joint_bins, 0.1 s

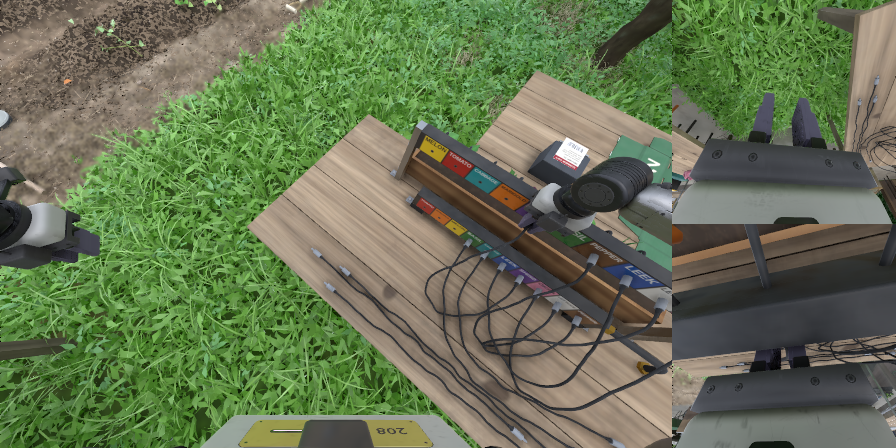R joints 92 79 -107 110 85 -76 73, 423 -458 217, 0 0 -100, -66 -75 0, 12. L joints 106 94 -100 129 93 -95 55, 330 450 333, 0 0 -100, 34 -94 0, 25. Torso joints 419. Base. Head 0 69. Camera 216 0 743, 36 0 -93, 0 -100 0

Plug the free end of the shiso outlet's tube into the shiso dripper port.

128 129 128 128 128 129 128 68 128 128 128 128 128 128 128 68 128 128 128 128 128 128
